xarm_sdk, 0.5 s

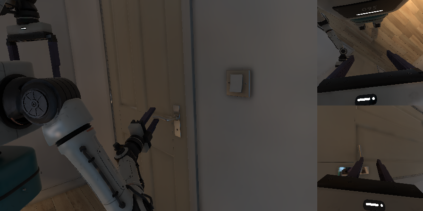R 569 -347 1046, 90 -25 36, -34 12 93, 52. L 304 -20 1254, 0 0 -100, 0 100 0, 128. Camera -357 -537 1280, 96 17 -20, 16 -98 -7
right.set_servo_cartesian([569.4, -346.5, 1045.6, 68.6, 1.4, 73.8])
right.set_gripper_position(342)
left.set_servo_cartesian([304.1, -20.2, 1254.1, -179.9, -0.1, -179.9])
left.set_gripper_position(850)

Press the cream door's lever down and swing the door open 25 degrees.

right.set_servo_cartesian([576.6, -347.2, 1000.9, 73.6, 11.7, 79.9])
left.set_servo_cartesian([304.2, -20.3, 1254.3, -180.0, -0.1, -179.9])
